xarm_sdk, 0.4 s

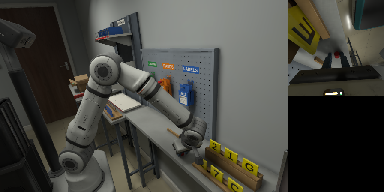R 501 -118 16, 6 50 -87, -99 13 0, 26. Base. Camera 170 -624 543, 32 88 -35, 92 -38 -13
arm.set_servo_cartesian([501.3, -118.2, 15.9, 179.7, 30.0, -97.6])
arm.set_gripper_position(205)
base.move(0.0, 0.0, 0.0)

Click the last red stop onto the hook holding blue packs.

arm.set_servo_cartesian([501.3, -118.2, 15.9, 179.7, 29.9, -97.5])
arm.set_gripper_position(16)
base.move(0.2, 0.0, 0.0)
